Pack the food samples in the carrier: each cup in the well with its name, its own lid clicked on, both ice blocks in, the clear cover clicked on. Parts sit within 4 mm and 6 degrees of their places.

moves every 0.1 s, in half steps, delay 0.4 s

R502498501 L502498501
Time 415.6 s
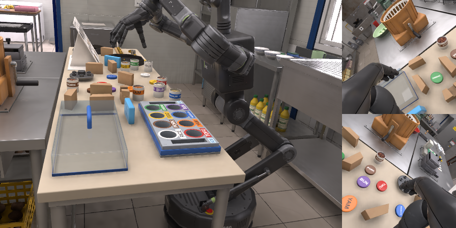C522 R454565629500600500403500477096t515488623i521606624m504606625r487607622l472604602e483542709 L463550536500600500597500523096t515512623i521394624m504394625r487393622l472396602e534537489

hold
Li501500500r500511501l500502501
Li502500500m501500500r500542494l502524507
Li502500500m502500500r502563467l506554496
Lr503551448l507561468
Ll505539455
Ll501511465
Ll500499484
Lr500499495l500499494
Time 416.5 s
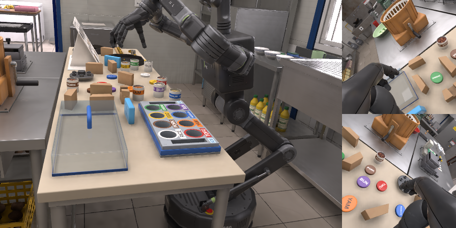C522 R454565629500600500403500477096t515488623i521606624m504606625r487607622l472604602e483542709 L463550536500600500597500523096t515512623i523395624m505394625r488437613l474423609e534537489

hold
Ri501500500r500489501l500498501
Ri502500500m501500500r500458494l502476507
Ri502500500m502500500r502437467l506446496
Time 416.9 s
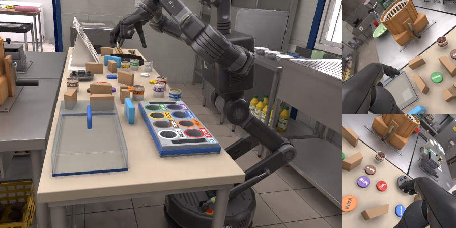C522 R454565629500600500403500477096t515488623i521606624m504606625r487607622l472604602e483542709 L463550536500600500597500523096t515512623i523394624m506394625r490461571l478461563e534537489

Rm502500500r503449447l507439468
Rr502477457l505461455
Rl501489465
Rr500500496l500500486
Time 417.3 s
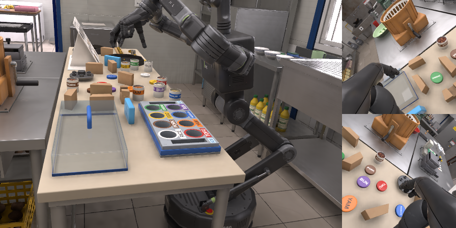C522 R454565629500600500403500477096t515488623i522605624m504606625r487590622l472598605e483542709 L463550536500600500597500523096t515512623i523394624m506394625r490460566l478461560e534537489

Ri501498501r500501495l500501493 Li501502501
R506502515t500506501i500491501m500494500 L508504514500506500500t500494501i501509501m500506500
R510508540500498500500t500511501i500486501m500488500 L516512534500514500500t500489501i500514501m500512500
R516516570500496500500t500511501i500488500m500488500 L524522556500522500500t500489501i500512500m500512500
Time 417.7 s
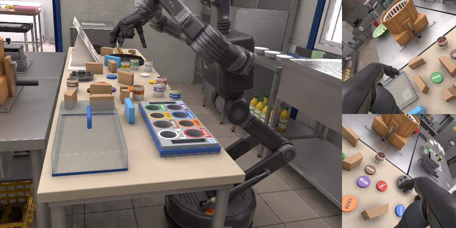C522 R454565629500600500403500477096t515488623i523606624m506606625r490540571l479538566e483542709 L463550536500600500597500523096t515512623i523394624m506394625r490460566l478461560e534537489

R521522591500496500500t500512500i500490500m500488500 L530530575500530500500t500488500i500510500m500512500
R523528604500496500500t500512500i500496500m500489500 L533534586500534500500t500488500i500504500m500511500
R524528606500494500500t500505500i500496500m500495500 L536536588500536500500t500495500i500505500m500505500
R523528608500494500500t500505500i500497500m500495500 L537538586500536500500t500495500m500504500e481508510
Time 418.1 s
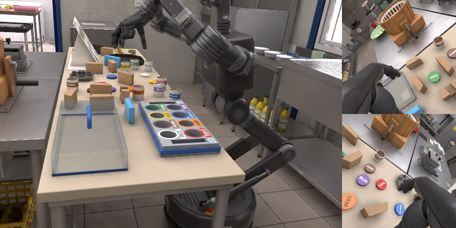C522 R455566632500600500403500476089t515494624i523596626m506600625r490540566l478539559e485544713 L464551539500600500598500519089t515506624i524404626m506400625r490460566l478461560e533537489

R524526606500494500500t500512500i500494500m500495500r500500499 L536538585502536501500t500488500i500506500m500505500r500500498l500500498
R524526606500494500500t500502500i500498500m500498500r500499500 L535536587502536501500t500498500i500501500m500502500r500500499l500500499
R525526605t500511499i500494499m500494499r500500499 L536536585501536498500t500490499i500506499m500506499r500500499
R524528606500496500500t500495500i500501500m500501500r500500501 L536538585501538498500t500505500i500499500m500499500r500500501
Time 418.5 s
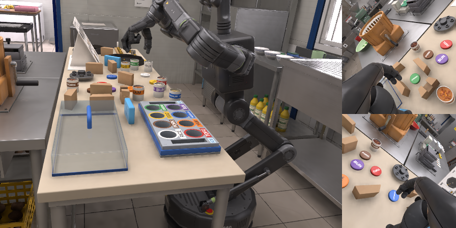C522 R459571653500600500404500473065t515507624i523587626m506587625r490540566l478539559e502552730 L470558556500600499600500496065t515493624i524413626m506413625r490460566l478461560e530540490

R523528608500494500500e621526520 L536538585502538501500t500504500i500498500
R522526605500494500500 L536538585502536501500
R523524597500494500500 L536536585500536500500
R520522581 L536536585500536500500
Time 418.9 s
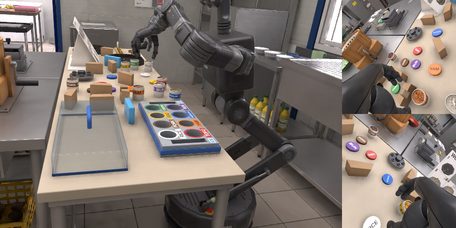C522 R464577675500600500405500469054t515514624i523582625m506583625r490540566l478539559e528558743 L477566574500600499595500470054t515487624i524418625m506417625r490460565l478461559e523542494

R515514560502498501500r500500499 L534536584502536501500
R508508536 L533536582503536499500e460516553
R504502514 L533536577501534498500
L528530565502528501500
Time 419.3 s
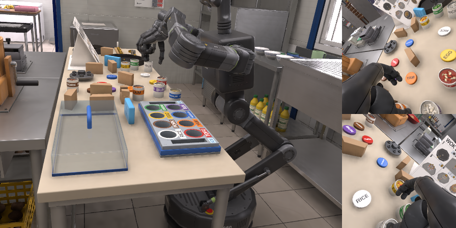C522 R468584697500600499406500465059t515509624i523584626m506584625r490540567l478539559e552563746 L485575593500600499584500445059t515490624i524416625m506416625r490460566l478461559e514545503

L519522549502520501500
L512510529502512501500
L506504510500506500500
hold
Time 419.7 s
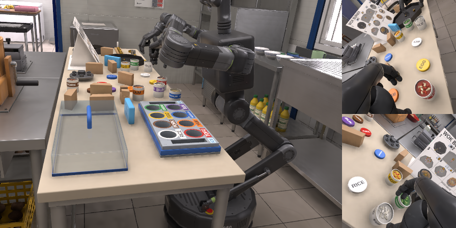C522 R470586706499600500407499464059t515509624i523584626m506584625r490540566l478539559e559564745 L492583611500600500567500426059t515490624i524416625m506416625r490460566l478461559e505549514

hold
hold
hold
hold
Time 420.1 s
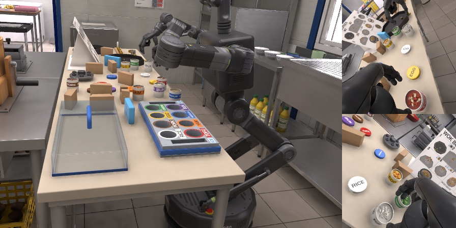C522 R470586706500600500407500464059t515509624i523584626m506584625r490540566l478539559e559564745 L494586618500600500559500419059t515490624i524416625m506416625r490460566l478461559e502551520

R501496498 L502496496
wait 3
R502518496500498500500 L501520498
R502542496 L500544500
R501562498501500498500e515508497 L500562500
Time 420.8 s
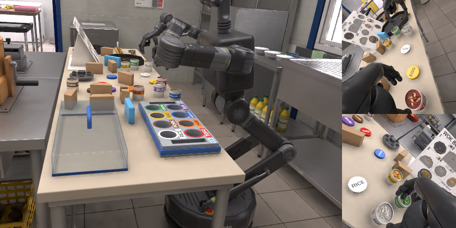C522 R470586706500600500407500464059t515509624i523584626m506584625r490540566l478539559e559564745 L494586618500600500559500419059t515490624i524416625m506416625r490460566l478461559e502551519

R499566497 L500568500
R499556497 L501560498
R501542498 L501542498
R504524497 L501522498
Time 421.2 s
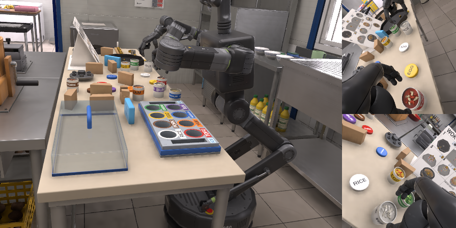C522 R470592706500600500407500464060t515509624i523584626m506584625r490540566l478539559e561564745 L494592618500600500559500419059t515490624i524416625m506416625r490460566l478461559e502553519

hold
hold
L501498498
hold
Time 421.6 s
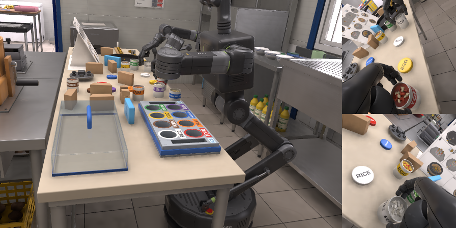C522 R470603706501600500407501464060t515509624i523584626m506584625r490540566l478539559e563564744 L494603618500600500559500419059t515490624i524416625m506416625r490460566l478461559e502562519

Rt500505500i500495500m500495500 Lt500494500i500505500m500505500
R501498498 L501500498
Rt500505500m500495500 Li500505500m500505500
Rt500504500i500495500m500495500 Lt500501500i500505500m500505500
Rt500504500i500495500m500495500 Li500505500m500505500
Rt500499500i500495500m500499500 Li500501500m501505500
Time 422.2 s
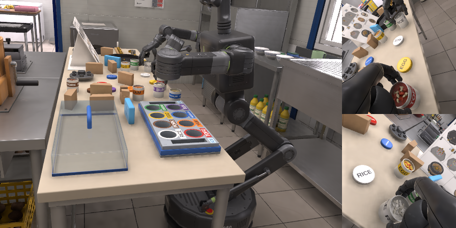C522 R470604706500600500407500464055t515511624i523581626m506582625r490540566l478539559e563564744 L494603618500600500559500419054t515488624i524418625m506418625r490460566l478461559e502562519

Rt500505499i500498499m500498499 Li500499500m501505500
R501498498t501516498i500494499m500494498r500500498l501501498 Lt500493500i500503500m500502500
Rt502526495i499490498m500489497r500500497 Lt501483498i499508499m499506498r500500498l501499498
Rt502527495i499488498m500488497r500500497l501501497 Lt502473495i499513498m499510496r500500497
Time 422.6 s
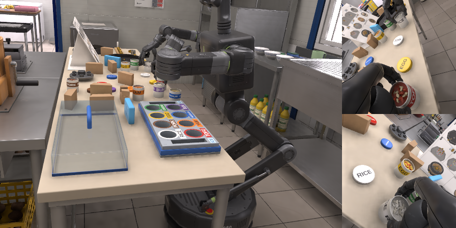C522 R470604706500600500407500464047t515514625i523576626m506577626r490540566l478539559e563564744 L494604618500600500559500419049t515488624i524424625m506424625r490460566l478461559e502562519

Rt502527494i499486497m500486496r500500497 L501486498t502473495i499512498m500512496l501499497
Rr500500497l500500498 L501462498t502473494i499515497m500514496r500500497
R501484498r500500497l500500498 L501432498500498500500r500500497l500500498e498450504
R501458498r500500497l500500498 L503408495r500500497l500500498e501436503
R500426496 L502402476500492500500r500500497l500500498e512438486
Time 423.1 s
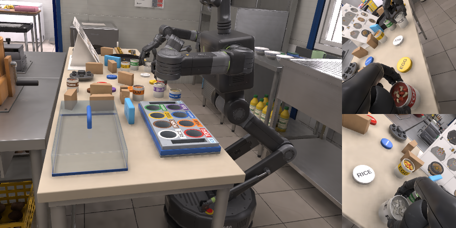C522 R470604706500600500407500464044t516517624i524576625m506577625r490540563l479540557e563564744 L494604618500600500559500419045t515485624i524425625m506425625r490460564l479460558e502562519

R499402493r500501497l500501498 L498414444500484500500e528450461
R497400471 L497438417500476500500r500499497l500499498e542468436
R491416436 L496466398501474498500e554488422
R483442406500502500500i498487498r500501499l500501498 L495484388501472498500e565502414
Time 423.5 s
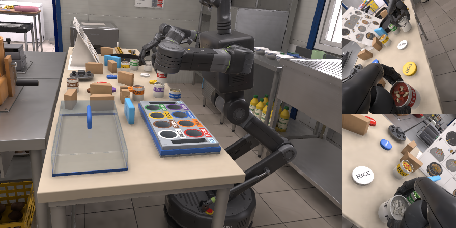C522 R470600706501600500407501464044t516516624i524575625m506576625r490540560l479540554e563565744 L494592618500600500559500420044t515485624i524425625m506426625r490460561l479460555e502554519

R479470393 L495496388500472500500r499499499l500499498e572508418
R480488387500502500500 L495498388500472500500e579514422
R481496385r500501499 L497498389498474499500e583516427
R482498383500502500500 L496498386498474499500r500499499e591514433
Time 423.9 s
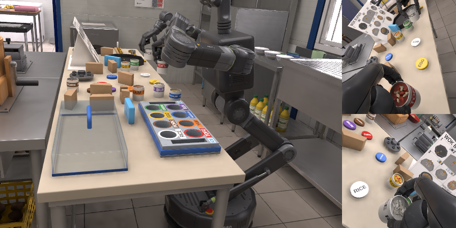C522 R469582700500600500407500464044t516516624i524575625m506576625r490541557l478541552e553563746 L494579602500600500571500429044t515485624i524425625m506426625r491459558l479459553e510547507

R481498385 L495498388498474499500
R481498385500502500500 L496498391500472500500
R481498385 L496498391500472500500
R479496384499502502500 L498498387500472500500
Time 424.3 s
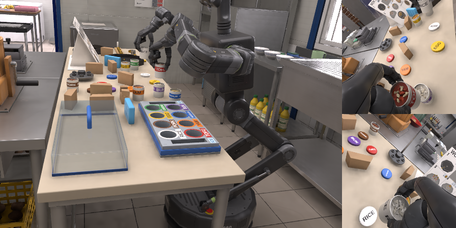C522 R464578677500600500406500465044t516517624i524575625m506576625r490542556l478542551e531559744 L492578579500600501583500445044t515485624i524425625m506426625r490458557l478458551e527550490

R481496385e395478416 L498498387500474500500
R482496386499502502500e406474408 L497496392498474499500
R482496386 L498496399498474499500
R481496388500504500500 L497496417499478502500
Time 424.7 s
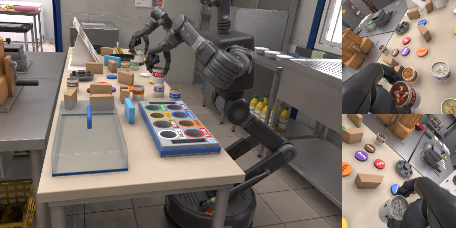C522 R460578653501600500406501466044t516517624i524575625m506576625r490542556l478542550e505555733 L491578556500600501593500462044t515485624i524425625m506426625r490458556l478458551e547554479

R480500387 L499498436499484502500
R479498388 L500498459498490499500
R480498387497502501500e457482390 L501496482
R480496389
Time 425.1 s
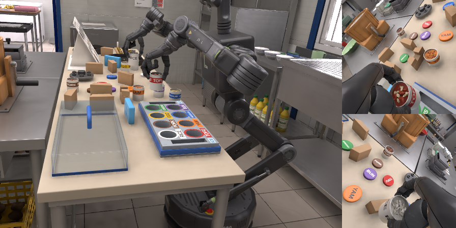C522 R455578629500600500405500468044t516517624i524575625m506576625r490542556l478542550e485550713 L490578533501600501598499481044t515485624i524425625m506426625r490458556l478458551e564556474

R480496389499502502500 L503496504499500502500
R480494389 L503496504
R480496389499502502500
R480496391e500490391
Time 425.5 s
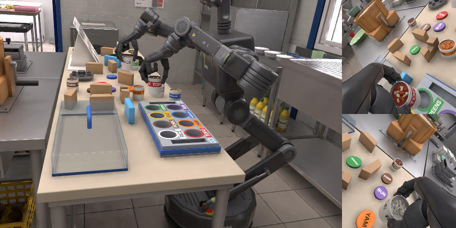C522 R451578604501600500405501470044t516517625i524575625m506576625r490542556l478542550e473547690 L489579523501600501599499489044t515485624i524425625m506426625r490458556l478458551e570557473

R481496396e508490393
R484496412e512494411
R489498433497502501500
R492496459
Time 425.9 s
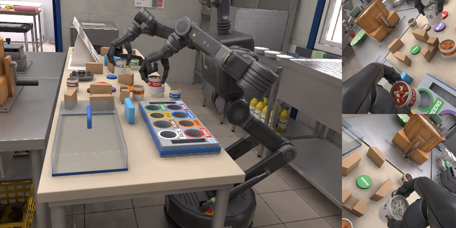C522 R446578580501600500404501471044t516517625i524575625m506576625r490542556l478542550e469545666 L490578523500600500599500489044t515485624i524425625m506426625r490458556l478458551e570558473

R495496484
R498496499499500502500
hold
hold
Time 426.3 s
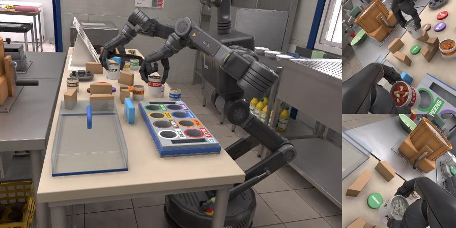C522 R443578561501600500404501472044t516517625i524575625m506576625r490542556l478542550e471543647 L490578523500600500599500489044t515485624i524425625m506426625r490458556l478458551e571557473

hold
hold
R502494505 L502496505
R501494507
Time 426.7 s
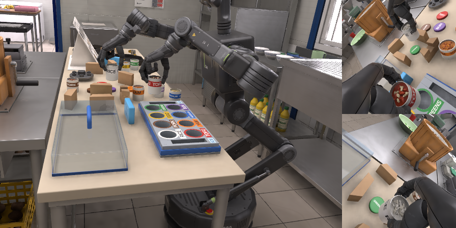C522 R442578558500600500404500472044t516517625i524575625m506576625r490542556l478542550e471544644 L489578523500600500599500489044t515485624i524425625m506426625r490458556l478458551e570557473

hold
hold
hold
hold
B499506507
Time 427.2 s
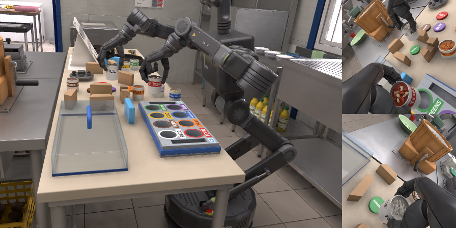C522 R442578559500600500404500472044t516517625i524575625m506576625r490542556l478542550e471543645 L489578524500600500599500489044t515485624i524425625m506426625r490458556l478458551e570557473

B496517518
B493529530
R509496491 B490539541
B488546549
B486552555
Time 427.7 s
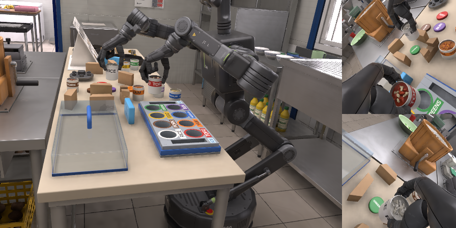C522 R443578558500600499404500472044t516517625i524575625m506576625r490542556l478542550e471543643 L490578523500600500599500489044t515485624i524425625m506426625r490458556l478458551e572557473

B485554558
B485553557
B486550554
B488545548
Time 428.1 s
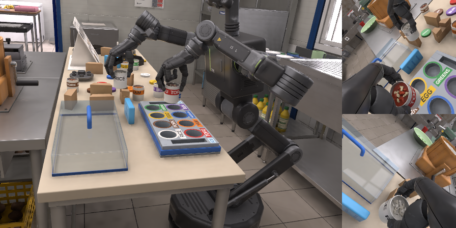C522 R458578527500600500408500460044t516517625i524575625m506576625r490542556l478542550e477543616 L510578498500600500600500501044t515485624i524425625m506426625r490458556l478458551e596557459

B491536539
B494527529
B496516517
hold
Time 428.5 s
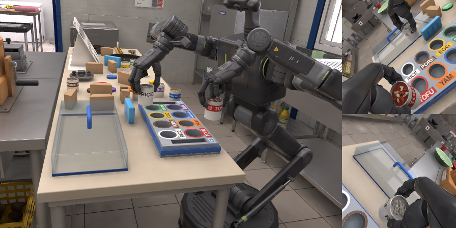C522 R488578487500600500416500445044t516517625i524575625m506576625r490542556l478542550e490543578 L543578467500600501598500519044t515485624i524425625m506426625r490458556l478458551e635557444

hold
hold
hold
hold
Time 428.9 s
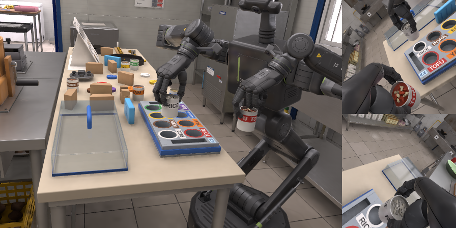C522 R506578468500600500422500438044t516517625i524575625m506576625r490542556l478542550e499544559 L563578454500600501596500528044t515485624i524425625m506426625r490458556l478458551e656557438

hold
hold
hold
hold
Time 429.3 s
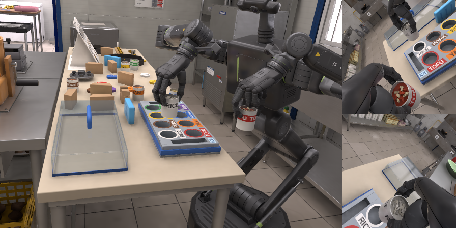C522 R505578469500600500422500438044t516517625i524575625m506576625r490542556l478542550e499544559 L562578455500600500596500527044t515485624i524425625m506426625r490458556l478458551e656557438

hold
R501520503
R499542502
R499552502t503527493i498486497m500487497r499501500
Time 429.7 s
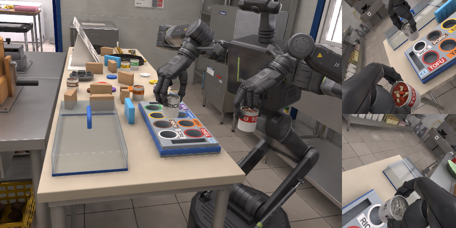C522 R506578468500600500422500438044t516517625i524575625m506576625r490542556l478542550e500544559 L563578454500600500596500528044t515485624i524425625m506426625r490458556l478458551e656557438

R499542502
R501522503 Lt501473494m500513496r500499500
hold
R501496503
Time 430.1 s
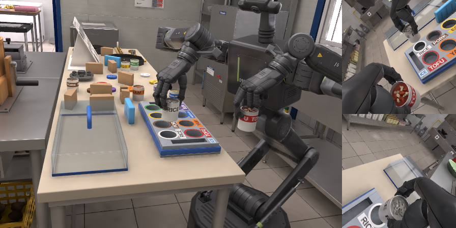C522 R506583468500600500422500438044t516517625i524575625m506576625r490542556l478542550e499546559 L563578454500600500596500528044t515485624i524425625m506426625r490458556l478458551e657557438

hold
hold
R501510503
R501522503
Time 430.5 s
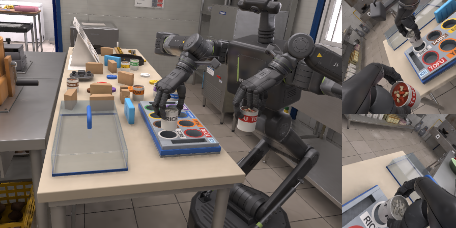C522 R505589468500600500422500438044t516517624i524575625m507576625r490543556l478542550e498550559 L563578454500600500596500528044t515485624i524425625m506426625r490457556l478458551e656557438

R499528502
R499528502
R501528503t501526494e500508500
R503528504e500510500
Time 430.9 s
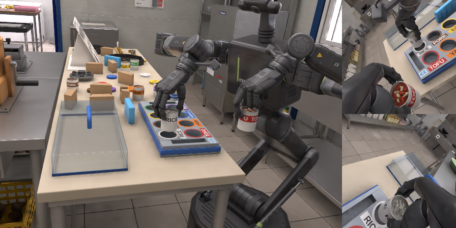C522 R505590468500600500422500438044t516517624i524575625m507576625r490543556l478542550e498550559 L563578454500600500596500528044t515485624i524425625m507426625r490457556l478458551e657557438

R501526503
R500526504
R501514503
R501502503
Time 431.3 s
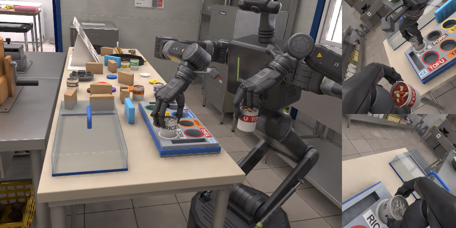C522 R505597468500600500422500438044t516517624i524575625m507576625r490543556l478542550e498553559 L563578454500600500596500528044t515485624i524425625m507426625r490457556l478458551e657557438

hold
hold
R501500503t500514498i499493499m500493499
Rt499500500i500499500m500499500
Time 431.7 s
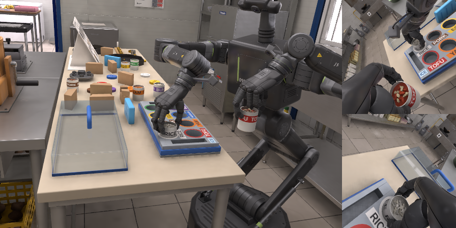C522 R505602468500600500422500438044t516517624i524575625m507576625r490543556l478542550e497556559 L563578454500600500596500528044t515485624i524425625m507426625r490457556l478458551e657557438

Rt500499500i500501500m500501500
R500496504t500499500i500502500m500502500 L497496505
R499474506t500499500i500502500m500502500 L482496513
R495448513500496500500t500498500i500503500m500503500 L462496525
R485434540500486500500t500493500i500507500m500507500r500498503l500499503 L441496537
R476436569500478500500t500495500m500505500r501497504e460468574 L428496545
R469454595500474500500t499497500i500504500r500498506l501498506 L419496549
R465474606500472500500r500500504l501499503 L415496552
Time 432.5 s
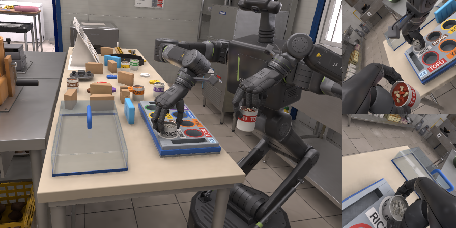C522 R505600468500600500422500438049t516514624i524578626m507579626r490543556l478542550e497555559 L561578455500600500596500528044t515485624i524425625m507426625r490457556l478458551e655557438

R466490609500470500500r500500503 L416502550
R465496611500470500500r500500502l500500502 L419508549e406494506
R465496611501470498500r500500502 L432524541t503473494
R463496610501470498500t500501500r500500502e490514627 L449536531
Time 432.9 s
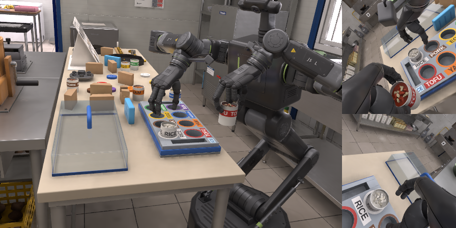C522 R501588480500600500431500428060t516509625i524584626m507584626r490540560l478540554e490550573 L547578463500600500596500528044t515485624i524425625m507426625r490457556l478458551e636556434

R464496608501470498500r500500502l500500502e500512625 L474542518499500502500
R465496611500470500500e511514622 L492536507
R466496609500470500500l501500501e520516618 L502520501
R463494610500470500500
